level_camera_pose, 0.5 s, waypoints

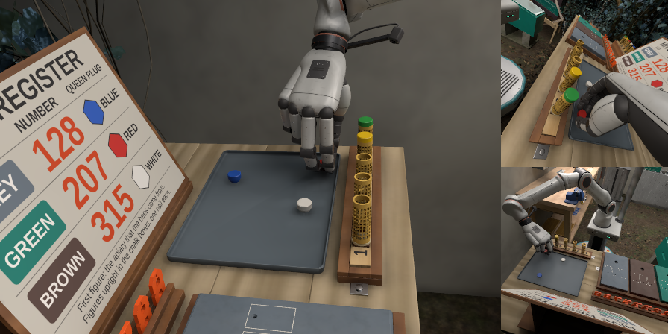R 99 467 821, -1 100 -3, -45 -3 -89, 17, tips 22 48 176, 34 85 178, 9 86 178, -14 58 83, -30 58 75. Camera 498, -5 50 87, 100 9 0
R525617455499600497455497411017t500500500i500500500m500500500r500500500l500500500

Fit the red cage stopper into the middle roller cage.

R526600452498600496438496422001t500510498i499496499m500494498r499502497l500501498
